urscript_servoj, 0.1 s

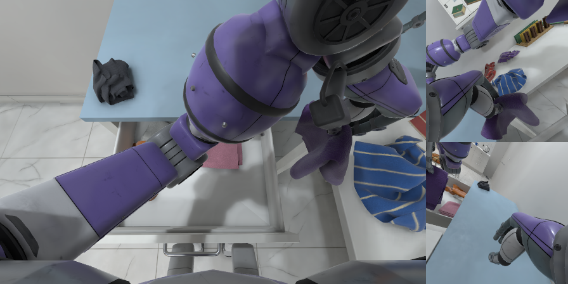R joints 96 66 -52 70 114 -87 -67, 523 -384 987, 3 6 -100, 34 94 7, 30, tips 15 24 124, 21 70 126, 4 69 125, -13 70 122. L joints 63 -19 -48 119 -137 110 173, 274 -203 994, -1 -10 -99, 6 99 -10, 5, tips 14 -37 124, 19 -58 125, 4 -57 126, -12 -51 122. Torso joints 398. Base. Head 0 69. Camera 153 0 1251, 36 0 -93, 0 -100 0
servoj([1.6802, 1.1542, -0.9144, 1.2235, 1.9848, -1.5220, -1.1769]) # right
rq_move(175) # right
set_thumb([0.015, 0.024, 0.124]) # right
set_index([0.021, 0.070, 0.126]) # right
set_middle([0.004, 0.069, 0.125]) # right
set_ring([-0.013, 0.070, 0.122]) # right
servoj([1.1068, -0.3360, -0.8453, 2.0792, -2.3942, 1.9207, 3.0117]) # left
rq_move(241) # left
set_thumb([0.014, -0.037, 0.124]) # left
set_index([0.019, -0.058, 0.125]) # left
set_middle([0.004, -0.057, 0.126]) # left
set_ring([-0.012, -0.051, 0.122]) # left
set_torso([0.398])
set_base([0.000, 0.000, 0.0000])
set_head([-0.0010, 1.2002])

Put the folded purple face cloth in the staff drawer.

servoj([1.6784, 1.1543, -0.9148, 1.2236, 1.9852, -1.5204, -1.1777]) # right
rq_move(176) # right
set_thumb([0.015, 0.025, 0.124]) # right
servoj([1.0201, -0.3746, -0.9160, 2.1110, -2.4852, 1.9354, 3.0103]) # left
rq_move(255) # left
set_thumb([0.019, -0.069, 0.109]) # left
set_index([0.020, -0.039, 0.117]) # left
set_middle([0.005, -0.046, 0.121]) # left
